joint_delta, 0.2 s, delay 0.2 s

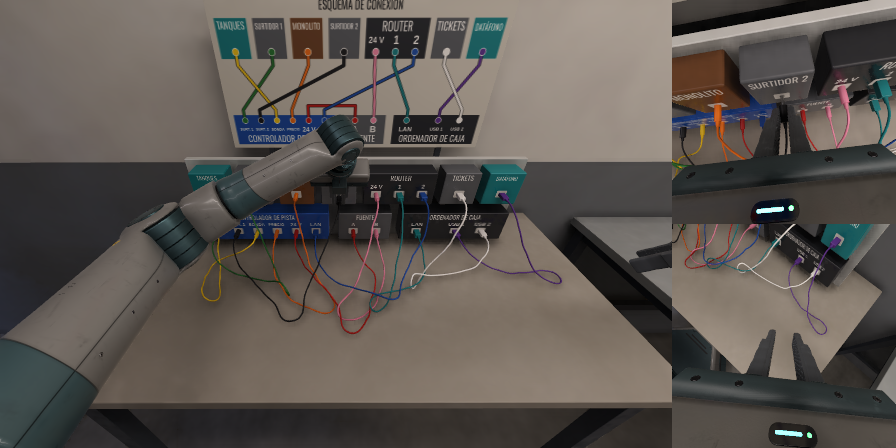R joints 128 96 -109 107 106 -77 -23, 503 -553 243, 47 33 -82, 57 -82 -1, 30. L joints 80 9 -65 82 43 -95 60, 790 -10 199, 57 0 -82, 0 -100 0, 13. Torso joints 647. Base. Head 0 36. Camera 139 -2 589, 81 0 -59, 0 -100 0

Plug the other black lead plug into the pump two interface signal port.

R499499499499500501499500 L503493501467498518482487
